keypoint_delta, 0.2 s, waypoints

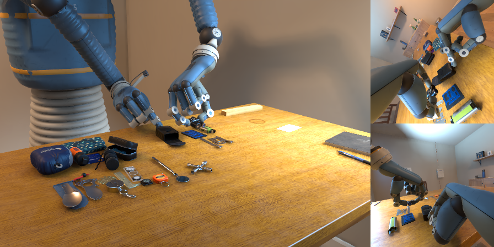R -96 379 1210, 66 64 -39, -14 -41 -90, 0, tips 37 70 129, 32 77 199, 10 70 120, -18 65 107. L 36 348 1132, 25 92 -30, 76 0 65, 19, tips 29 -44 176, 32 -106 178, 11 -72 101, -19 -69 90. Camera 404, 0 29 96, 100 -1 0

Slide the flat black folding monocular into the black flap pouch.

R500501500500499501500499501t501499501i500500500m500500500r500500500 L451533452468504482486504512t501491497i500508497m500500500r500501500
